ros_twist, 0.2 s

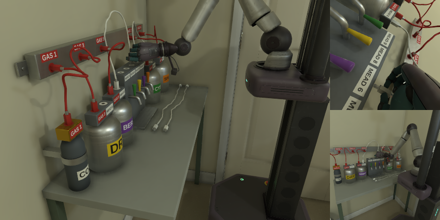R 659 86 274, 95 -25 -17, 26 96 5, 4, tips 17 33 107, 18 59 109, 7 45 63, -10 43 56, -22 42 51. Base. Camera 250 1084 508, 22 -88 -41, -97 -24 0

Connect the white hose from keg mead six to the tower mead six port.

twist: {linear: {x: -0.005, y: 0.001, z: -0.004}, angular: {x: 0.00, y: 0.00, z: 0.00}}
gripper: {position: 0.000}
thumb: {thumb_x: 0.000, thumb_y: 0.000, thumb_z: 0.000}
index: {index_x: 0.000, index_y: 0.000, index_z: 0.000}
middle: {middle_x: 0.000, middle_y: 0.000, middle_z: 0.000}
ring: {ring_x: 0.000, ring_y: 0.000, ring_z: 0.000}
little: {little_x: 0.000, little_y: 0.000, little_z: 0.000}
cmd_vel: {linear: {x: 0.000, y: 0.000}, angular: {z: 0.00}}
